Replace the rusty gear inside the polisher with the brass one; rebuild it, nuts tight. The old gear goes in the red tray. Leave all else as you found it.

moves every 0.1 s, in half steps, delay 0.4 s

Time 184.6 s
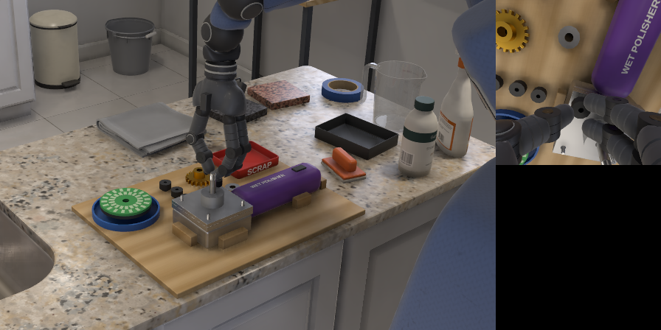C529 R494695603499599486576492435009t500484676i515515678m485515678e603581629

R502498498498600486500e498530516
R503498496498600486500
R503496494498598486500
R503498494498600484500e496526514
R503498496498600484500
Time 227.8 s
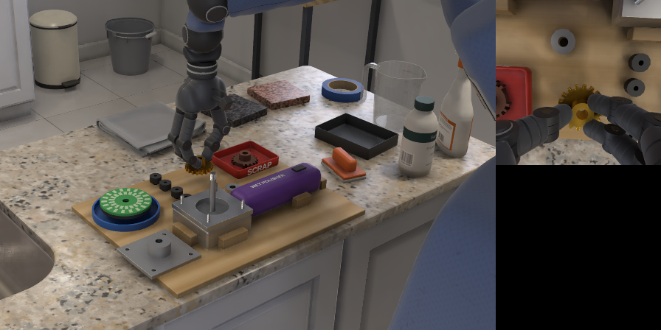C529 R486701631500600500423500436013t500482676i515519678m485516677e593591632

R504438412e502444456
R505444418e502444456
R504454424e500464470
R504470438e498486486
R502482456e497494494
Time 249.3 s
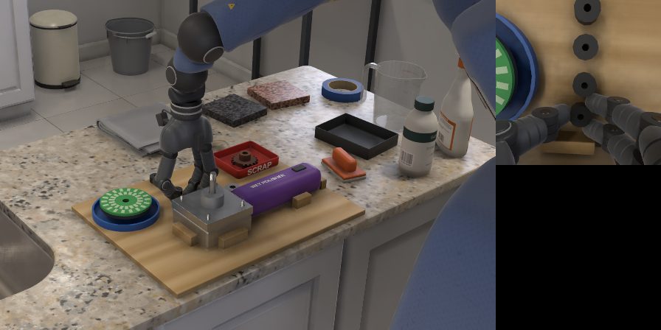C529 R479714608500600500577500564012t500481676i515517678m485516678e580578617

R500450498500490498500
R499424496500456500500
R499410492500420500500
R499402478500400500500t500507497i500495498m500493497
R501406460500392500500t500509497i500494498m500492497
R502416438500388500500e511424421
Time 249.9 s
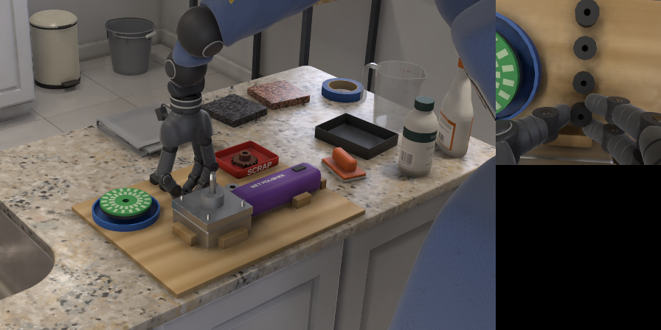C529 R479711608500600500576500565012t500481676i515516677m485516678e581576615

R505432422500386500500e507430416
R504466424500394500500
R502504438500408500500
R501530464500434500500
R500536486498462500500e477494473
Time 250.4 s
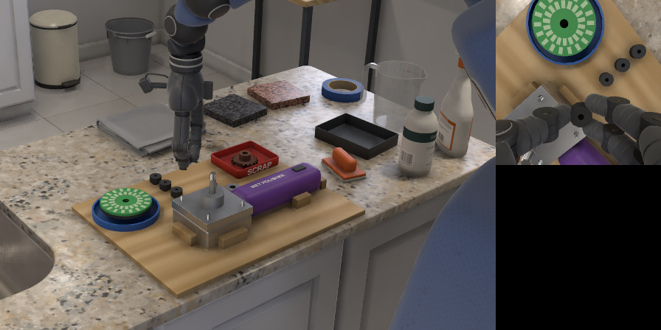C529 R480687600500600500498500600012t500482676i515516677m485516678e586557599

R501524496498482500500e481492473
Re490496486
hold
hold
R495512493
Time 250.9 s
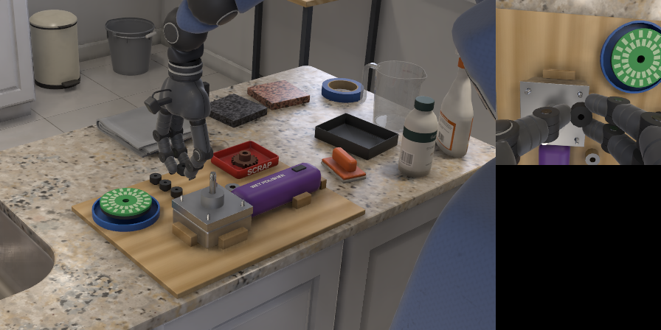C529 R480688588501600500433500575012t500482676i515516677m485516678e583549585

R489526490500502502500
R489534490
R497532495
R501524496
R501518496
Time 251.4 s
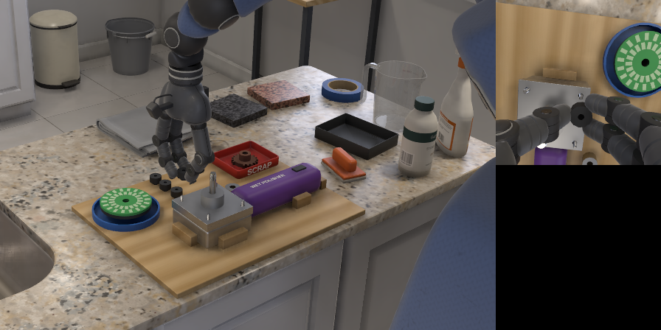C529 R480689588500600500431500573012t500482676i515516677m485516678e582548584

R501514496
R501512496
R500510498
hold
hold
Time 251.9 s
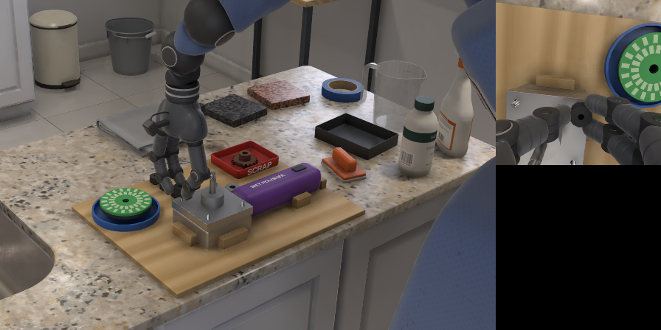C529 R479697587500600500432500573012t500482676i515516677m485516678e578552586

R502486498
R502460498
R500430498
R501416496
R505442497
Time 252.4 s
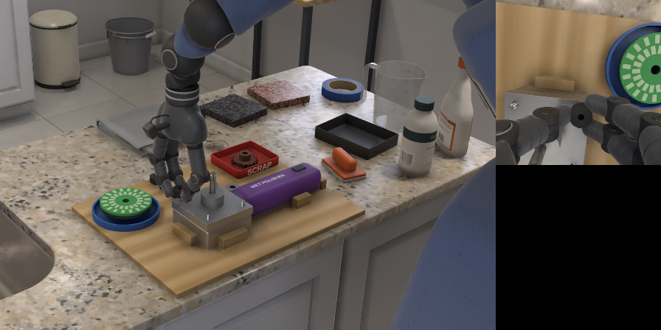C529 R479698587499600500432500573011t500482676i515516677m485515677e578552587

R504484499
R502518502
R500530500
R500522498
hold
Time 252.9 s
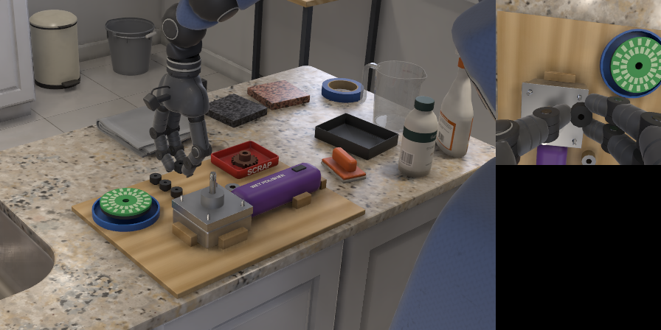C529 R479684587499600500432500573011t500482676i515516677m485516678e584546583

hold
hold
R497512494
R493528491502498498500
R495536493e472516500
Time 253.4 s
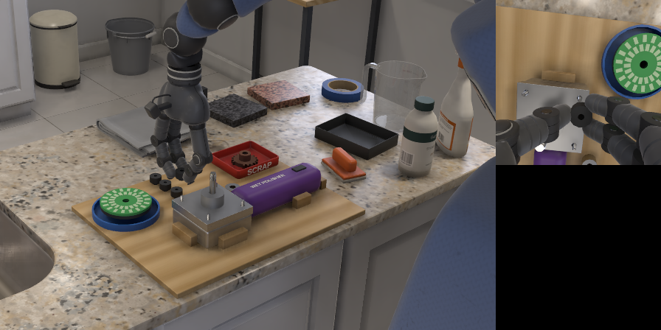C529 R480689588500600500432500573011t500482676i515516677m485516678e583548584

R497532495e479514505
R500524498e486514510
R502516498e490512511
R503514496e491512509
R501512496e491510509
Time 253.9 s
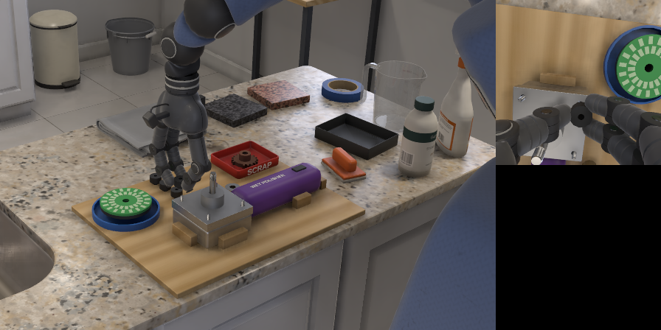C529 R479692587500600500431500573011t500482676i515516677m485516678e579550584

R501510496e491510507
Re493508507
hold
hold
R501486496
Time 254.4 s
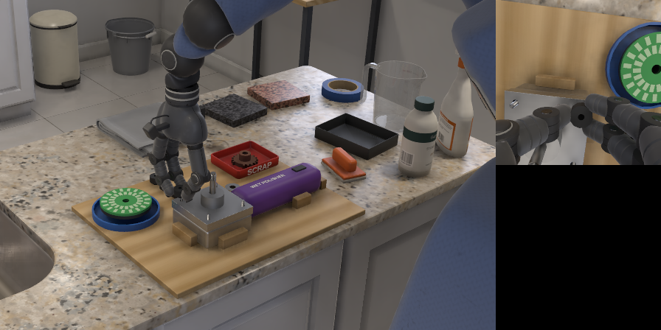C529 R479698587500600501431500573011t500482676i515516677m485516678e578552586

R501462496
R501432496
R503416496
R504442499
R504484501
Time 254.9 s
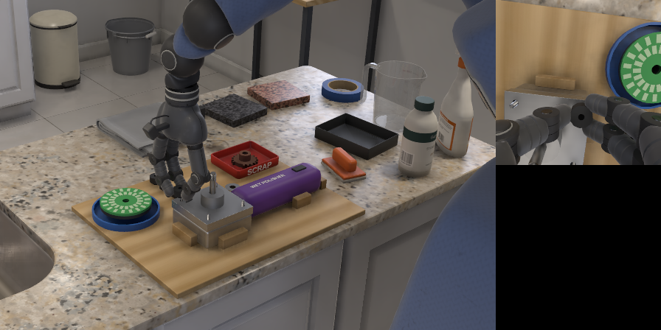C529 R479697587500600501431500573011t500482676i515516677m485516678e578551585

R502520500
R498530498e485514510
R499520496e487510506
R501504496e494504503
Re497502504
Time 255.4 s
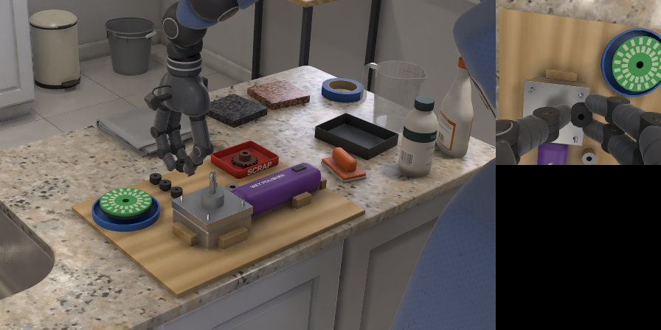C529 R480684587500600501431499573011t500482676i515516677m485516678e584546582

hold
R500502498
R496514497498502500500
R497528495
R496534497
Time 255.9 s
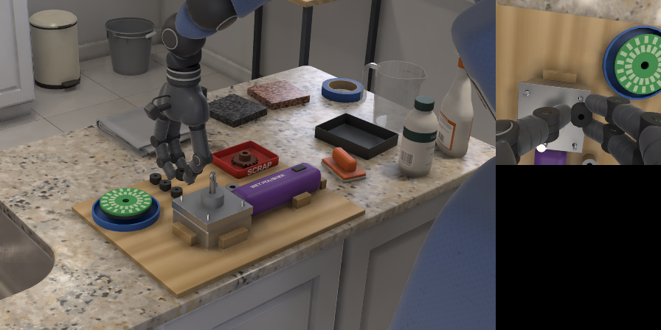C529 R480689587500600500431500573011t500482676i515516677m485516678e582547583

R498532498
R501524496
R501518496
R501514496
R501514496
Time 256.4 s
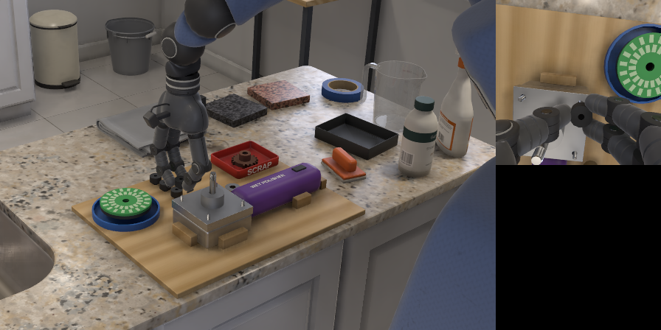C529 R479694587500600499432501573011t500482676i515516677m485516678e580550585

hold
R500510498500500500500
hold
R502510498
R502506498
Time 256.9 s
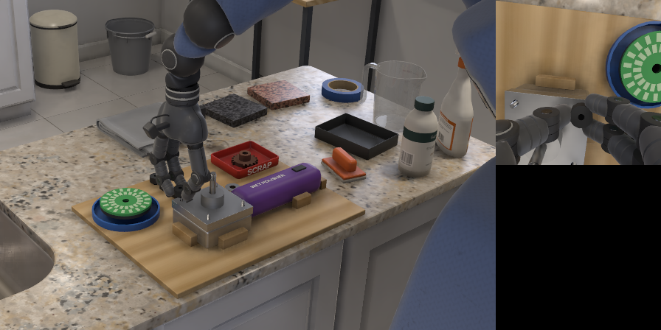C529 R479698587500600500432500573011t500482676i515516677m485515677e578552587

R502488498t500509496m500494499
R503462496
R501430496e525472477
R501416496t500505498i500496499m500494498e530466470
R503442496
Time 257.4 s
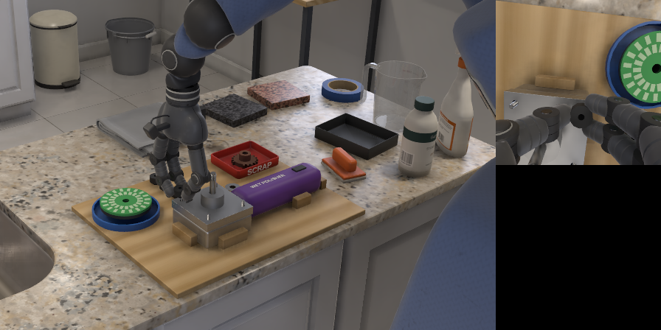C529 R479698587500600500432500573011t500482676i515516677m485515677e578552587

R504486499t500506498i500495499
R502520502
R500532500500500500500
R498520498
R501504494
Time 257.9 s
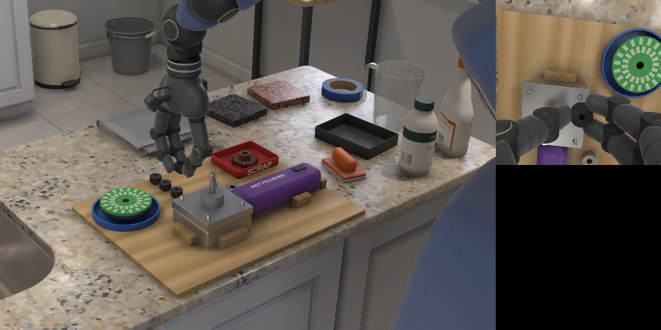C529 R480684587500600500432500573012t500482676i515517678m485516678e584546582

hold
hold
R497512495
R495526495
R495534495502498498500
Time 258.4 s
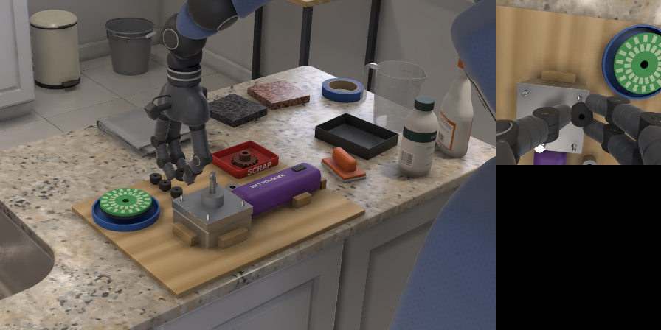C529 R480689587500600500432500573012t500482676i515517678m485516678e583548583

R499532496
R501524496
R501516496
R501514496
R501514496
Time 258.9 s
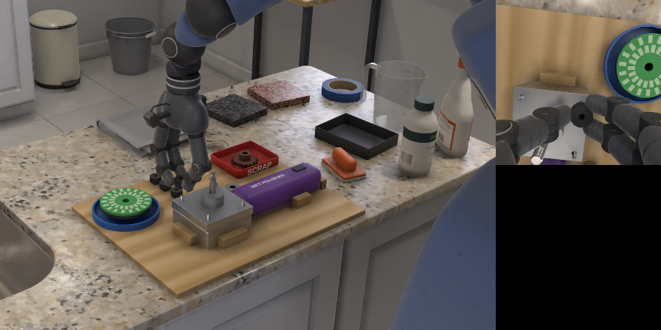C529 R479694587500600500431500573012t500482676i515517678m485516678e580550584

hold
R500510498i500494498
Rt500508497m500493498
hold
R502506498t500509497i500494498
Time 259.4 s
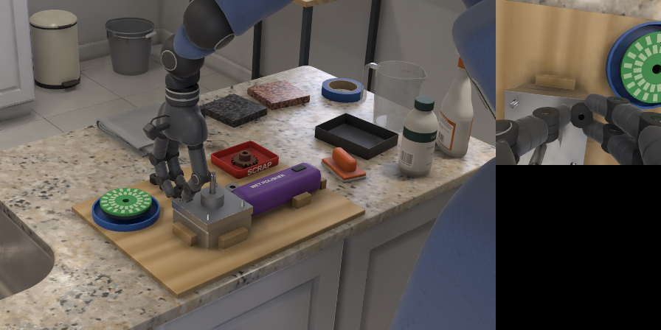C529 R479698587500600501431500573011t500482676i515517678m485516678e577552585

R503496496
R503488496
R504484499
R506484501t500505498i500496498m500495498
R504488501
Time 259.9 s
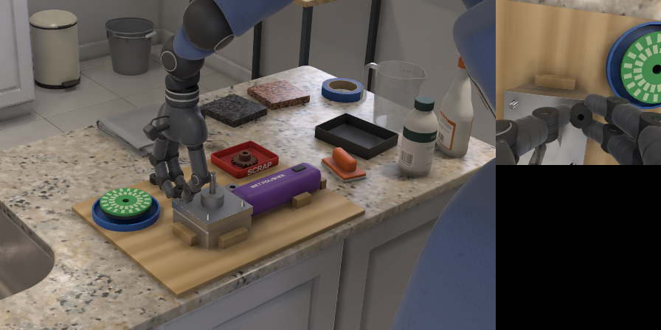C529 R479698587500600501431500573011t500482676i515516678m485515677e577552585

hold
Rt500506498m500495499
hold
hold
R501502496500496502500e495500493
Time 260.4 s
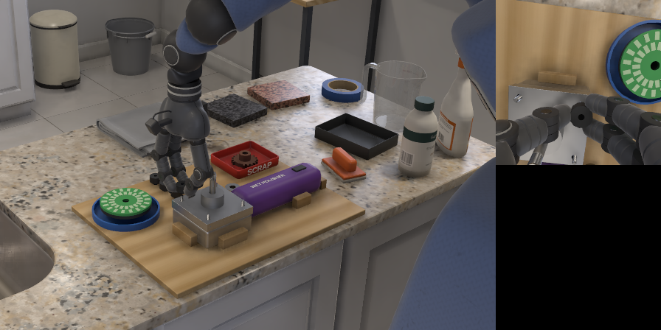C529 R480696587500600500431500573012t500482676i515516678m485516678e579550585

R499506496498492502500e492496487
R499508496
R498510498
R500514498
R501512496
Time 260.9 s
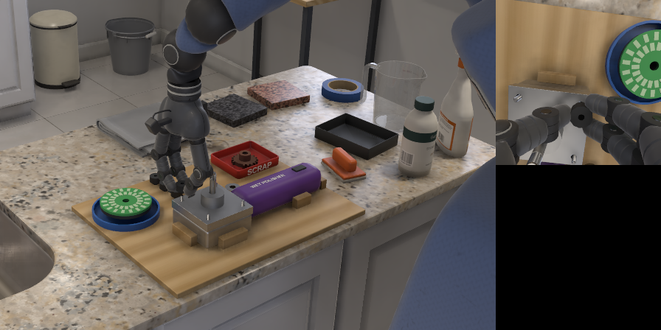C529 R480696587500600500431500572012t500482676i515517677m485516679e579550584

R501506496
hold
Rm500494498
hold
R499498496500506500500t500507497i500494498m500492497
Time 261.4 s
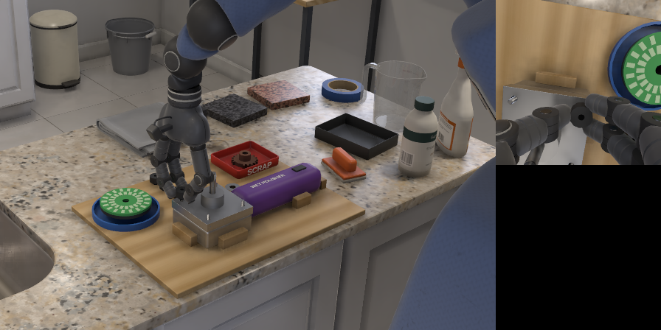C529 R480699587500600499429500570012t500482676i515517677m485516679e578551584

R499500496500540500500t500508497i500493498
R499500494500578500500
R499502496500598498500e505546569
R499500496498602498500
R499500496498602500500
R499500496500602498500
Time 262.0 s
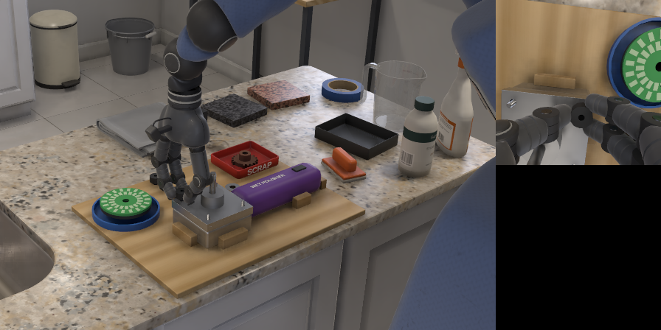C529 R480700587500600500437500577011t500482676i515517677m485516679e578551585

R499500496500602498500
R499500496500596498500
R500500498500560500500
R503500496500524500500
R503500496
